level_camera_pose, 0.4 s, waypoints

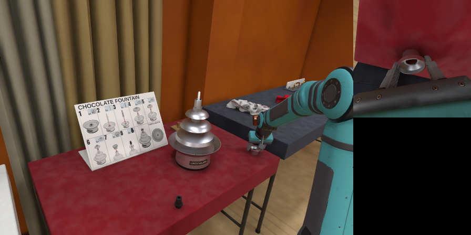R 451 609 1042, 3 91 42, -100 0 7, 57. Camera 637, 2 40 92, 100 -5 0
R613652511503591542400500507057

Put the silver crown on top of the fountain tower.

R613648511503591542400500508047
